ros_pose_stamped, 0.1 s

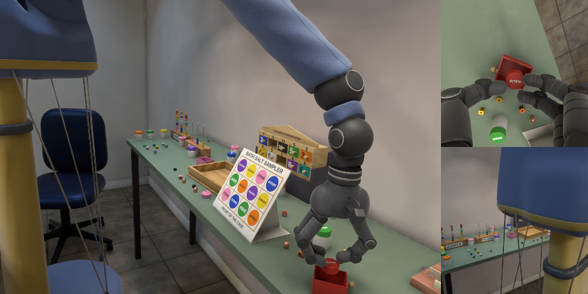R 219 -1120 62, 0 1 -100, -69 72 1, 20, tips 0 -23 159, 15 23 161, -15 15 158. Base. Camera -338 -1343 442, 68 68 -26, 72 -70 4
pose: {position: {x: 0.2189, y: -1.1202, z: 0.0625}, orientation: {x: -0.374, y: 0.927, z: 0.004, w: 0.002}}
gripper: {position: 0.0197}
thumb: {thumb_x: 0.0000, thumb_y: -0.0231, thumb_z: 0.1586}
index: {index_x: 0.0152, index_y: 0.0228, index_z: 0.1611}
middle: {middle_x: -0.0152, middle_y: 0.0154, middle_z: 0.1582}
base: {forward: 0.0000, left: 0.0000, turn_left: 0.000}

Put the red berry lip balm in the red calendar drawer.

pose: {position: {x: 0.2182, y: -1.1218, z: 0.0584}, orientation: {x: -0.375, y: 0.927, z: 0.002, w: 0.000}}
gripper: {position: 0.0048}
thumb: {thumb_x: 0.0000, thumb_y: -0.0184, thumb_z: 0.1562}
index: {index_x: 0.0152, index_y: 0.0148, index_z: 0.1575}
middle: {middle_x: -0.0152, middle_y: 0.0158, middle_z: 0.1582}
